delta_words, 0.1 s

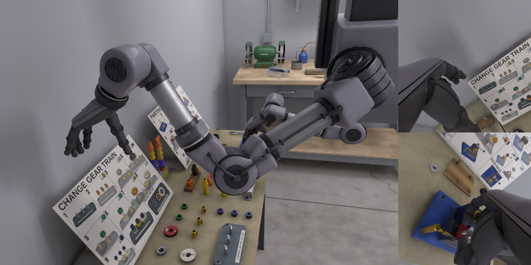R 221 687 1247, 20 96 18, -88 10 46, 12, tips 15 26 109, 22 63 109, 5 45 65, -12 42 57, -28 39 52. L -245 323 593, 0 100 0, 96 0 -28, 96, tips 15 12 123, 26 -105 124, 5 -106 125, -16 -106 122, -40 -102 103. Base. Camera 759, -4 45 89, 100 8 0

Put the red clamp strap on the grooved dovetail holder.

R right 0 tipaway 0 close 12t501504498i500497499m500500500r500499501l500499501 L right 0 B500500500
